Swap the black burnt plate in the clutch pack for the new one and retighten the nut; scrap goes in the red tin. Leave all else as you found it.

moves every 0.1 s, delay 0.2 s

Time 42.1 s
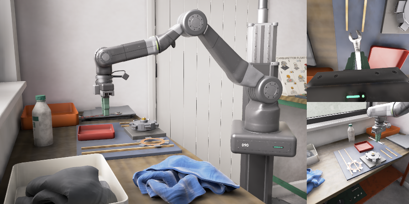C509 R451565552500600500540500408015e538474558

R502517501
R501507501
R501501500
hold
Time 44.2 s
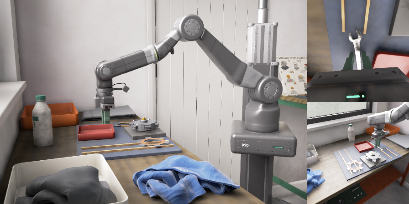C509 R451575553500600500540500408023e536476557

R501473500
R501469501
R501470500
R501477500
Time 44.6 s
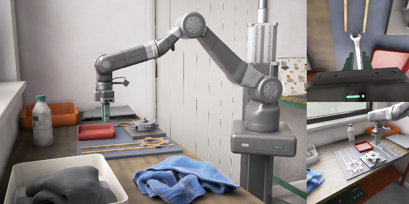C509 R451565552500600500540500408023e539473558

R501485500500503500500
R501493501500520500500
R500497501500537500500
R501499500500545500500
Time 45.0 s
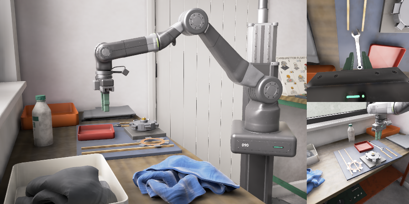C509 R451557552500600500535500406023e540471558

R501500500499547500500
R501499500499548500500
R501499501500548500500
R501499500500547500500
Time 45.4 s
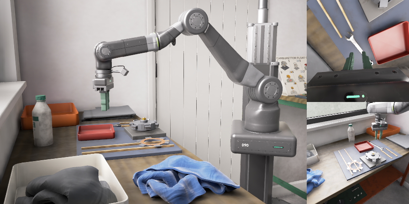C509 R451557552500600500469500405023e540471558

R501499500500544500500
R501499500500528500500
hold
hold
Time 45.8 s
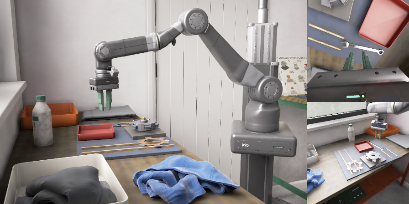C509 R451557553500600500417500444023e540471558

hold
R505497498
R510494495500501500500
R521494488500505500500
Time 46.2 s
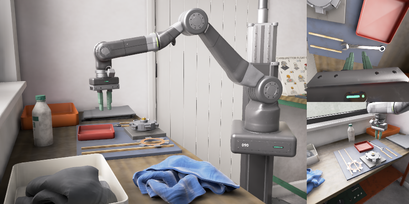C509 R452557552500600500416500446023e540470558

R531496480500509500500
R539497474500513501500
R543498472500516500500
R545499472500517500500
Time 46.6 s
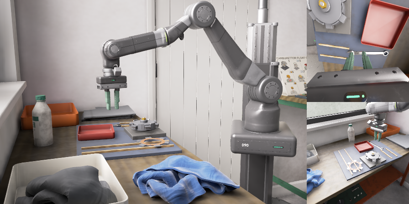C509 R464555544500600500410500457023e550462555

R544500472500517500500
R543500473500516500500
R539501475500515500500
R528504482500510500500
